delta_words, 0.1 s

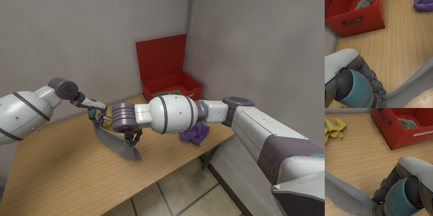R -152 557 325, -22 95 -24, 34 31 89, 0, tips 20 44 154, 31 61 155, 5 60 154. L -354 556 434, -12 94 -31, -58 -32 -75, 0, tips 22 -47 154, 29 -64 155, 7 -60 154. Base. Head -12 45. Camera 1546, 0 71 71, 100 0 0

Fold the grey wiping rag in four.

R left 5 up 13 near 10 tipaway 0t504532487i498480491m501491495 L left 6 up 13 near 10 tipaway 0t504468487i500523490m500509495 B500500500
